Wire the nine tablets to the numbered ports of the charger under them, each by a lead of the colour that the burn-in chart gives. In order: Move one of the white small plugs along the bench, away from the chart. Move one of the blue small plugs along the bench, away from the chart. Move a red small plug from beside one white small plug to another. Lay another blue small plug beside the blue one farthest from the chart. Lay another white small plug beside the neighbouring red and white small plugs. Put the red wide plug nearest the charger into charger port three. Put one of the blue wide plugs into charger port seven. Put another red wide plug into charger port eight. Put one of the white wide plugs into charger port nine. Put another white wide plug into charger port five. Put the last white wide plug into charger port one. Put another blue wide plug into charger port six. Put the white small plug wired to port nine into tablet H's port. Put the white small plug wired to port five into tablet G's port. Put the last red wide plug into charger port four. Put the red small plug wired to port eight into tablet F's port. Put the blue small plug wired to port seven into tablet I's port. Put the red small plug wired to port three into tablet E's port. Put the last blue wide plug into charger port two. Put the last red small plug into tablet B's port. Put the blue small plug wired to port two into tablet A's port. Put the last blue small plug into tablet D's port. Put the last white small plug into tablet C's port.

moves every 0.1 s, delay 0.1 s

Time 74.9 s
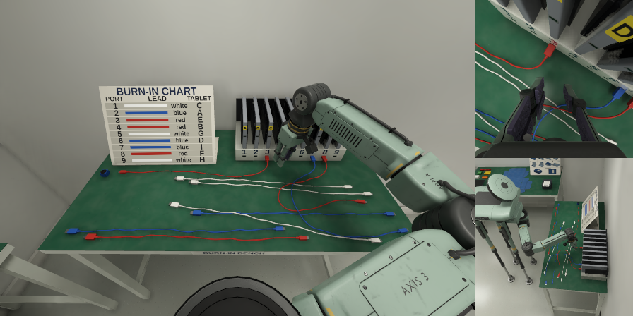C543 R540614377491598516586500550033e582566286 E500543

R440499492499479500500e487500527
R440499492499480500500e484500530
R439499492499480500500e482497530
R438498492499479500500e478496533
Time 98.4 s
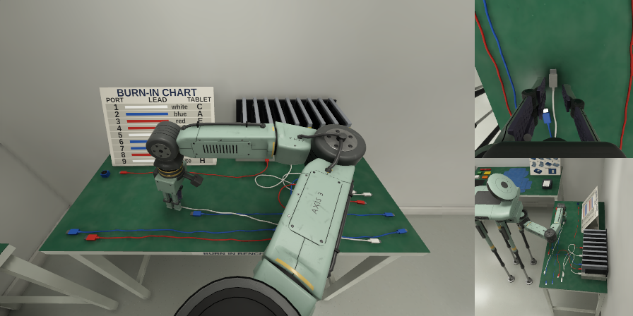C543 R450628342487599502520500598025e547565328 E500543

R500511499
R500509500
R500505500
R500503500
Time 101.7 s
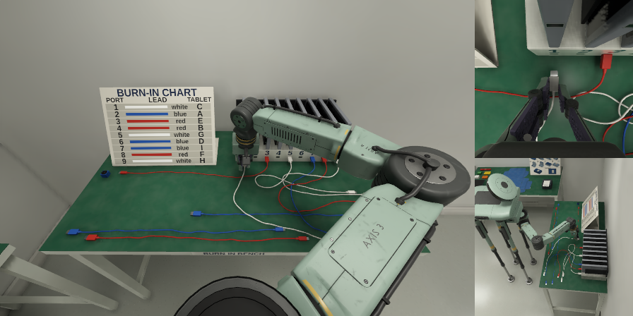C543 R505624380500598521600500499015e570560304 E500543

R499505505
hold
hold
hold
R500499503500500501500
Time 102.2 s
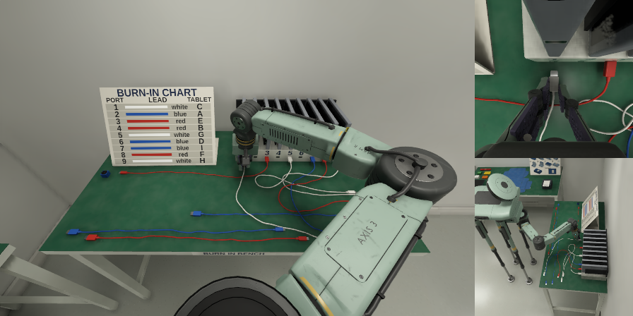C543 R505628383501598521600500499015e569562307 E500543

R500499506
R499499508
R499500508e496496504
R500500507e496497504
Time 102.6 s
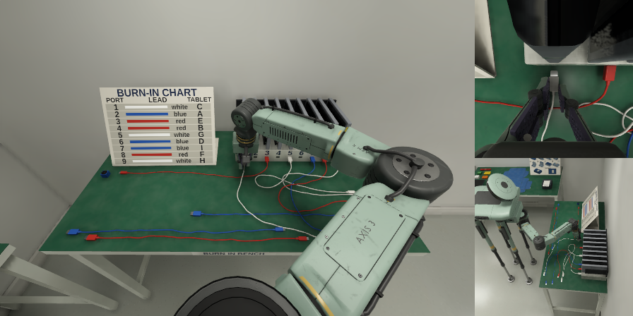C543 R505627385500598521600500499015e569562308 E500543

R501499508
R500499509
R500499509
R500499510
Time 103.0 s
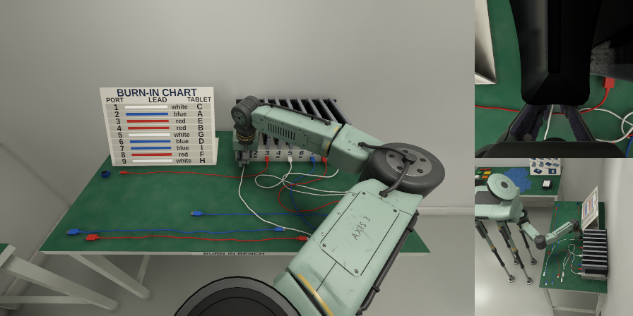C543 R505627388500598520600500499015e567562310 E500543

R500499510
hold
R500499505
R500499503
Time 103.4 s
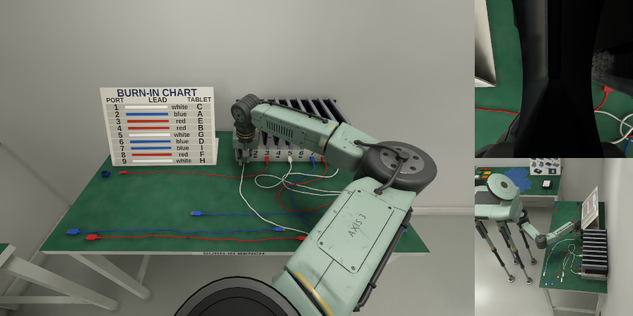C543 R505627390500598519600500499015e566562311 E500543

R500499500
hold
hold
R500499500501500500518
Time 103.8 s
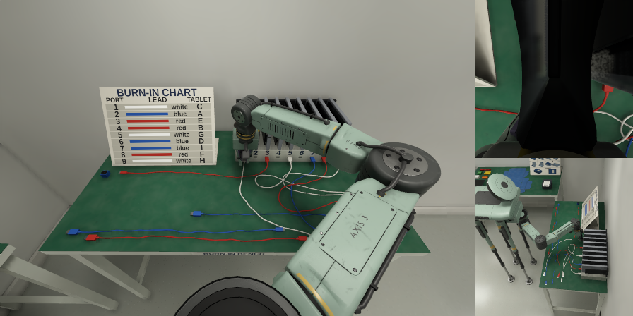C543 R505627389500598521600500499015e567562310 E500543

hold
hold
hold
hold
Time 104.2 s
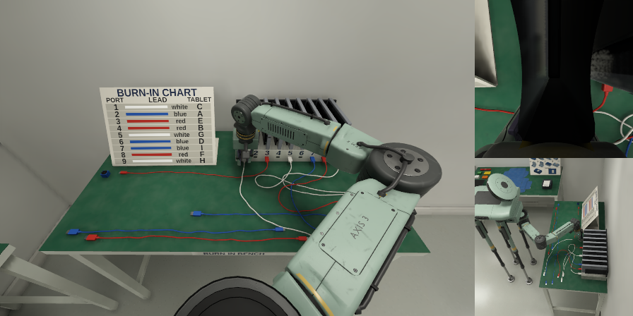C543 R505627389500598521600500499030e567562310 E500543

hold
R499498499
R498489493500499500500
R497479485500496500500e504487491
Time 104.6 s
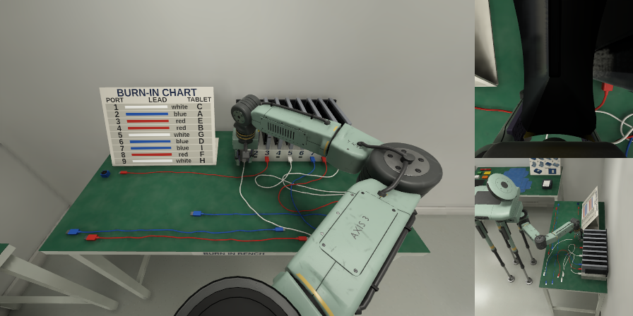C543 R505626389500598521600500499033e567562310 E500543

R491477476499488500500e506487488
R484480468498480500500e507492488
R479487466498474500500e506496490
R478493467498472499500e505501494
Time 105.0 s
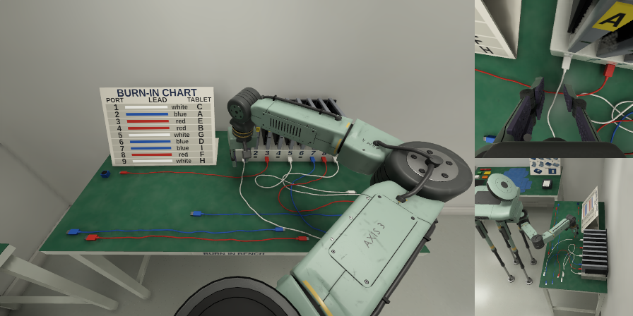C543 R500617377495598520598500521033e570558305 E500543

R477497469498472499500e503505498
R477498470498472500500e501506500
R477499470498472500500e500506502
R478498470498472499500e498506505
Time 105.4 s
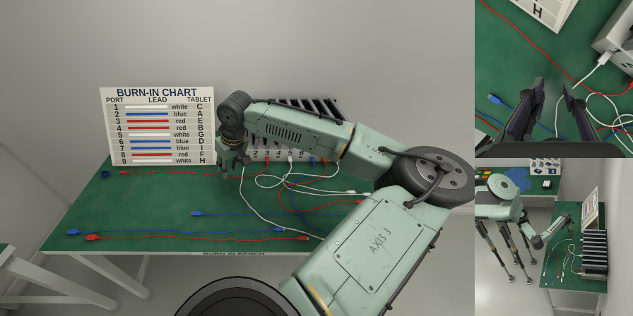C543 R490615363489598515580500560033e571558303 E500543

R478498471498472499500e497504506
R478499471498472499500e495504508
R478499471499473499500e494504509
R478500471499473499500e492504511
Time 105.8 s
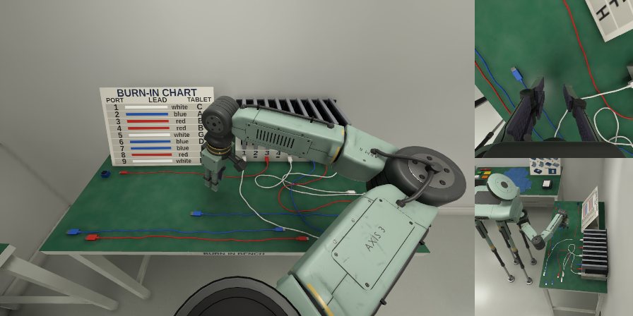C543 R480614350486599507548500588033e570561306 E500543

R480503473499474499500e493505511
R482507476499477499500
R486514480499482499500
R490520485500487499500
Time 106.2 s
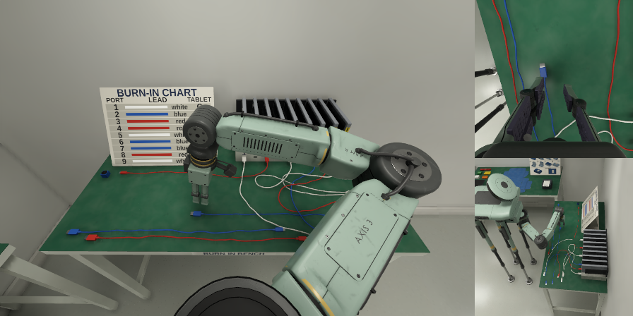C543 R472616339486599501512500599033e566563310 E500543

R494520492500493500500
R498517498
R500510500
R500503500500500500500
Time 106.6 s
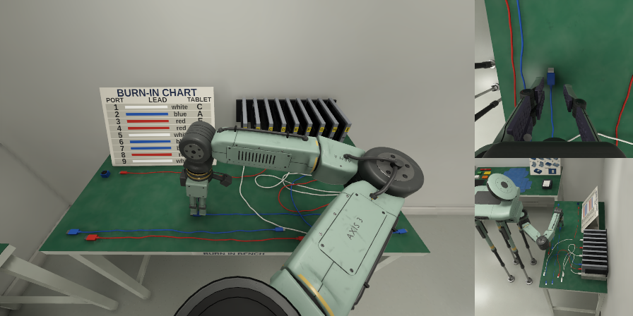C543 R470625336487599500503500600033e565567313 E500543

hold
hold
R500505498500500500490
R499511496e500501500
R499513497
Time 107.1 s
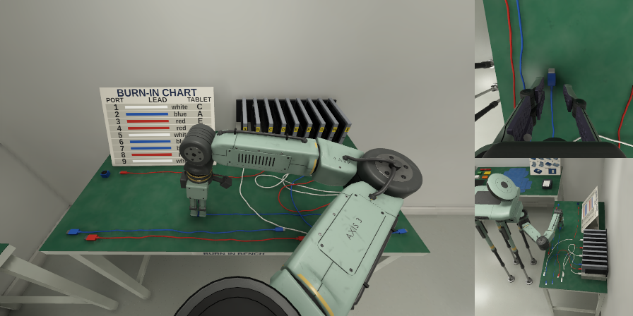C543 R469626335487599500503500600031e565568313 E500543

R500512498
R500510499
R500508500
R500505500
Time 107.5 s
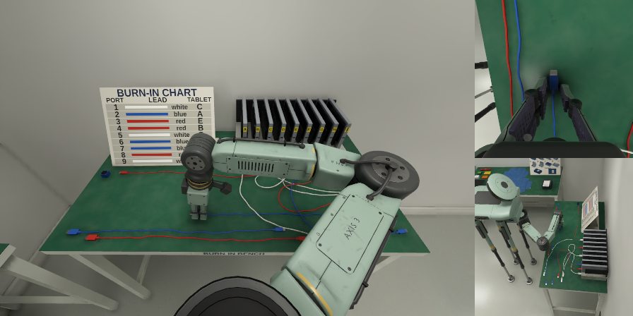C543 R469631335487599500503500600023e565570313 E500543

R500503500
R500502500
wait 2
R500501500500500500477
hold
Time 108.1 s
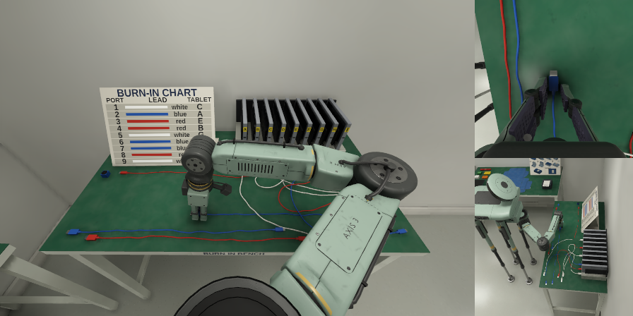C543 R469632335487599500503500600023e565571313 E500543

hold
hold
hold
hold
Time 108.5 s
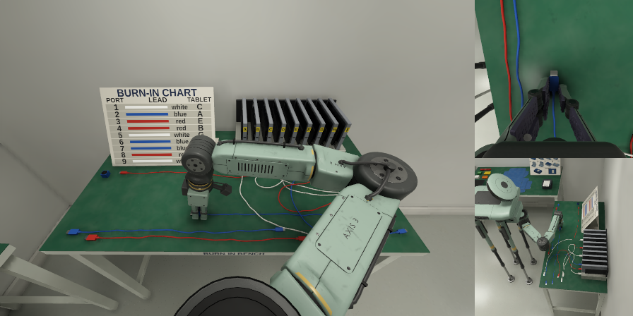C543 R469632335487599500503501600015e565571313 E500543

hold
hold
R503494500
R507481500
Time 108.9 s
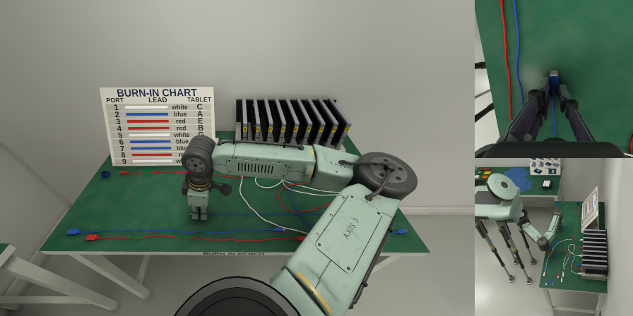C543 R469632335487599500503501600015e565571313 E500543

R517470502500503500500
R529464506500507500500e519483473
R540469511500514500500e523486465
R548480517500521501500e525494459
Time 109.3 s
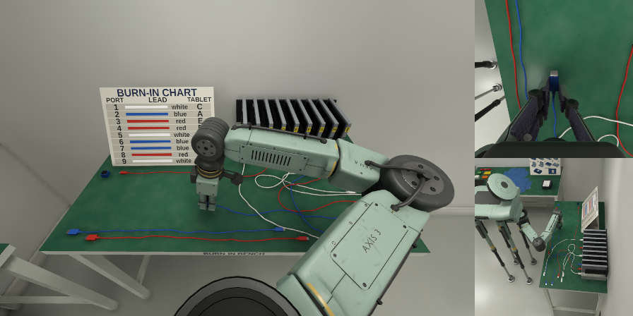C543 R479619337487599502511500599015e571566306 E500543

R553492521500526501500e524501458
R556497523500528501500e521503459
R555500523501528501500e516502463
R556501524501529501500e512500467
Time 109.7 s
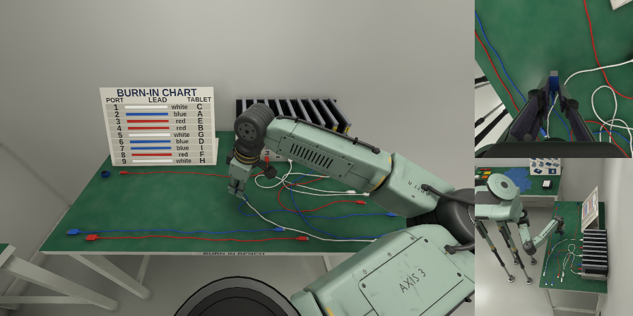C543 R499615344486599506543500590015e581565288 E500543

R555501523501529500500e509499472
R555501523501529500500e507499476
R555501523502528500500e505499480
R556501523502528500500e503498485
